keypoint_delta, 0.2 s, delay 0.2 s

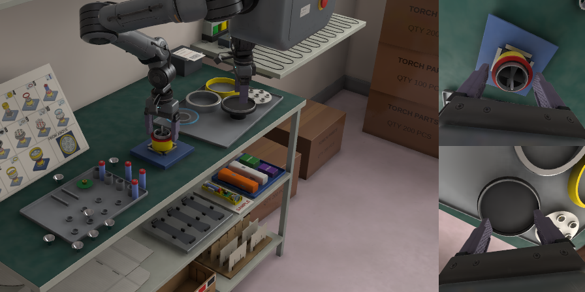R 120 1036 2036, 1 100 -1, -16 1 99, 78. L -141 1049 1765, 0 100 0, -91 0 41, 82. Base. Camera 1125, 2 53 85, 100 -4 0

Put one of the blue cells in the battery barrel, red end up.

R500500500 L477467460537500485463500518 B500500500
